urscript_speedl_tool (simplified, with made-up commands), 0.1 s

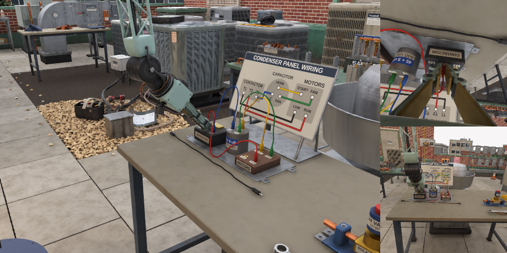R 49 452 1183, 59 71 39, -56 0 83, 11. Base. Camera 535, 0 36 93, 100 1 0

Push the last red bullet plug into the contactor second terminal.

speedl(in_tool([0.000, 0.000, 0.000, 0.00, 0.00, 0.00]), a=5)
rq_move(255)
set_base([0.000, 0.000, 0.00])
